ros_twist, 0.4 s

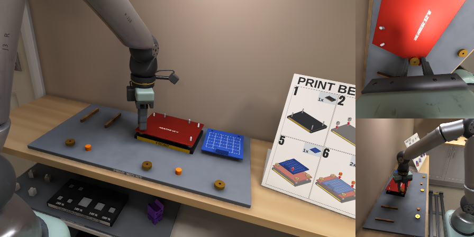R 435 -122 914, 0 0 -100, -87 -49 0, 34. Camera -142 -354 1261, 87 18 -46, 25 -96 9

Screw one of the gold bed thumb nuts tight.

twist: {linear: {x: 0.000, y: 0.000, z: 0.000}, angular: {x: 0.00, y: 0.00, z: 2.10}}
gripper: {position: 0.034}
